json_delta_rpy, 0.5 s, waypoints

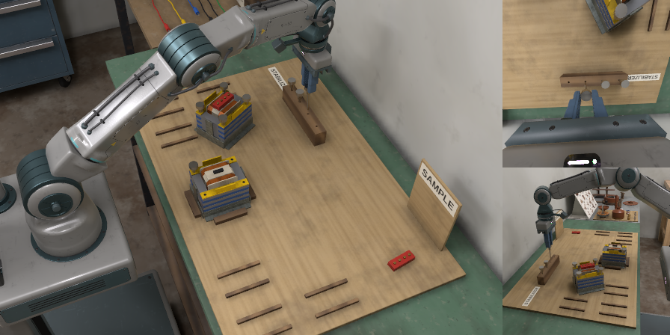R 710 133 160, 1 1 -100, -4 100 1, 21. Base. Camera 143 -849 1138, 25 61 -76, 92 -39 -1

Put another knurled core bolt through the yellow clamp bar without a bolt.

{"arm": {"position": {"x": -81.5, "y": -57.8, "z": 38.7}, "rotation": {"roll": -0.1, "pitch": -0.2, "yaw": 47.0}, "grip": 0.10}, "base": {"forward": 0.5, "left": 0.0, "turn_left": 0.0}}
